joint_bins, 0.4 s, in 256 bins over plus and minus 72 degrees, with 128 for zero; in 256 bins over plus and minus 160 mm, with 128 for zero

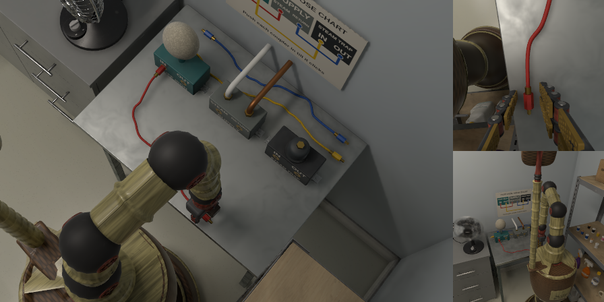R joints 3 9 51 115 -3 5 87, 355 -15 848, -2 0 -100, 100 5 -2, 40. Torso joints 311. Camera 88 -275 2681, 23 18 -96, 73 -69 5

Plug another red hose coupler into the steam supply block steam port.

128 129 129 127 128 127 128 76 128
